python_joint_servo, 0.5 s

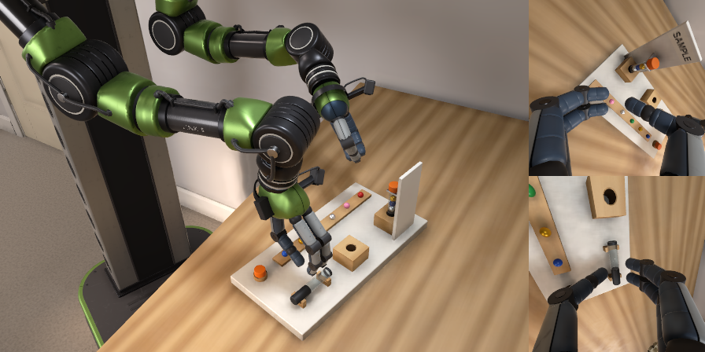R joints -32 36 58 5 -107 21, 616 99 79, 42 8 -91, 89 18 42, 24, tips 0 -21 145, 12 20 147, -12 20 147. L joints 23 -19 119 54 -51 97, 497 302 114, 57 8 -81, 69 -58 43, 20, tips 0 19 129, 12 -18 130, -12 -18 130. Torso joints 670. Camera 1083 -224 709, -68 38 -62, 53 84 -7
right.servo_j([-0.557, 0.620, 1.013, 0.092, -1.874, 0.372])
right.gripper.move(0.024)
right.move_thumb(0.000, -0.021, 0.145)
right.move_index(0.012, 0.020, 0.147)
right.move_middle(-0.012, 0.020, 0.147)
left.servo_j([0.407, -0.329, 2.072, 0.942, -0.896, 1.696])
left.gripper.move(0.020)
left.move_thumb(0.000, 0.019, 0.129)
left.move_index(0.012, -0.018, 0.130)
left.move_middle(-0.012, -0.018, 0.130)
torso.move(0.670)

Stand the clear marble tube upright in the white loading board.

right.servo_j([-0.557, 0.620, 1.031, 0.092, -1.891, 0.374])
right.gripper.move(0.025)
right.move_thumb(0.000, -0.022, 0.146)
left.servo_j([0.407, -0.328, 2.088, 0.931, -0.907, 1.714])
torso.move(0.654)
